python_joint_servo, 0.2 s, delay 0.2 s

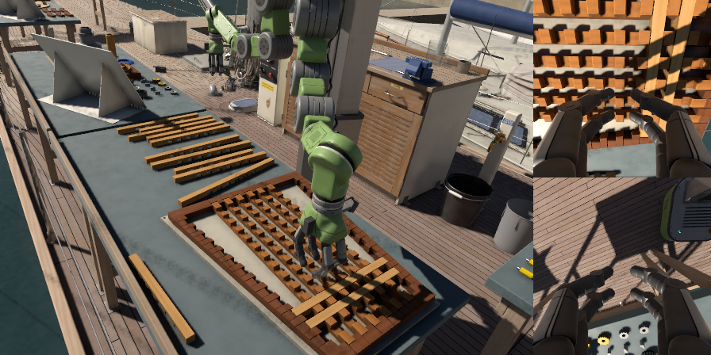R joints 72 -13 77 44 127 139 -35, 215 -606 86, 0 0 -100, 0 100 0, 23, tips 18 -19 146, 18 19 146, -18 19 146, -18 -19 146. L joints 74 13 51 41 131 132 -13, 219 689 65, -1 1 -100, -33 94 1, 21, tips 19 18 146, 18 -19 146, -18 -19 146, -18 19 146. Torso joints 742. Base. Camera 523 1214 633, -27 -81 -52, -96 28 7
right.servo_j([1.255, -0.227, 1.349, 0.776, 2.208, 2.433, -0.618])
right.gripper.move(0.023)
right.move_thumb(0.018, -0.019, 0.146)
right.move_index(0.018, 0.019, 0.146)
right.move_middle(-0.018, 0.019, 0.146)
right.move_ring(-0.018, -0.019, 0.146)
left.servo_j([1.293, 0.224, 0.898, 0.707, 2.291, 2.301, -0.228])
left.gripper.move(0.021)
left.move_thumb(0.019, 0.018, 0.146)
left.move_index(0.018, -0.019, 0.146)
left.move_middle(-0.018, -0.019, 0.146)
left.move_ring(-0.018, 0.019, 0.146)
torso.move(0.742)
base.move(0.000, 0.000, 0.000)

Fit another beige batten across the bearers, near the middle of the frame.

right.servo_j([1.256, -0.224, 1.348, 0.774, 2.208, 2.433, -0.619])
right.move_thumb(0.018, -0.019, 0.147)
right.move_index(0.018, 0.019, 0.147)
right.move_middle(-0.018, 0.019, 0.147)
right.move_ring(-0.018, -0.019, 0.147)
left.servo_j([1.094, -0.093, 1.116, 0.892, 2.168, 2.480, -0.156])
left.gripper.move(0.022)
left.move_thumb(0.019, 0.019, 0.146)
left.move_index(0.018, -0.018, 0.146)
left.move_middle(-0.018, -0.019, 0.147)
